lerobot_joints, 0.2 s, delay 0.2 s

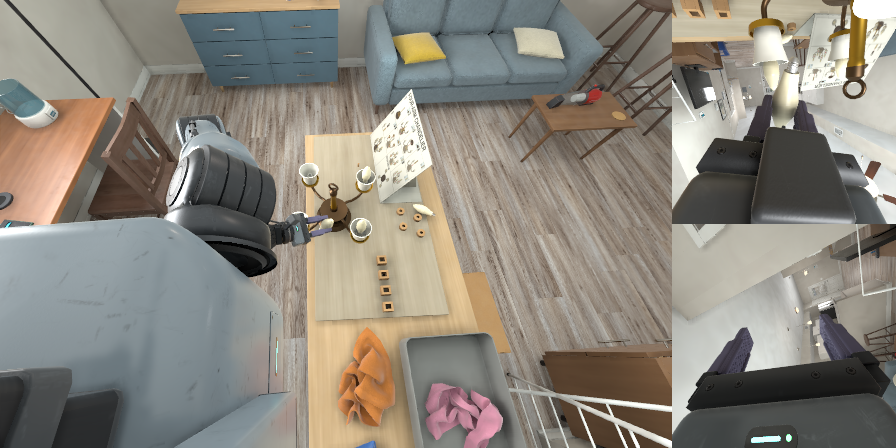R joints -20 138 -18 126 57 -50 26, 580 -395 1560, 98 -5 18, 18 24 -95, 94. L joints -47 57 -52 105 84 -2 -146, 163 439 1046, 90 29 -33, -20 94 28, 33. Torso joints 689. Base. Head 85 63. Camera 166 62 1801, 4 44 -89, 100 -9 0
{"right_j1.pos": -19.8, "right_j2.pos": 138.5, "right_j3.pos": -17.7, "right_j4.pos": 126.2, "right_j5.pos": 57.0, "right_j6.pos": -49.8, "right_j7.pos": 26.3, "right_grip.pos": 100, "left_j1.pos": -46.6, "left_j2.pos": 56.9, "left_j3.pos": -52.2, "left_j4.pos": 105.1, "left_j5.pos": 83.5, "left_j6.pos": -2.3, "left_j7.pos": -145.6, "left_grip.pos": 36, "t1.pos": 688.6, "forward.pos": 0.0, "left.pos": 0.0, "turn_left.pos": 0.0, "pan.pos": 85.0, "tilt.pos": 63.5}

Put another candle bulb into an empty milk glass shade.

{"right_j1.pos": -20.3, "right_j2.pos": 138.3, "right_j3.pos": -17.5, "right_j4.pos": 126.2, "right_j5.pos": 57.5, "right_j6.pos": -50.0, "right_j7.pos": 25.8, "right_grip.pos": 100, "left_j1.pos": -55.7, "left_j2.pos": 34.5, "left_j3.pos": -27.8, "left_j4.pos": 82.2, "left_j5.pos": 83.5, "left_j6.pos": 29.2, "left_j7.pos": -115.4, "left_grip.pos": 30, "t1.pos": 690.7, "forward.pos": -0.1, "left.pos": -0.1, "turn_left.pos": 0.0, "pan.pos": 84.9, "tilt.pos": 63.5}
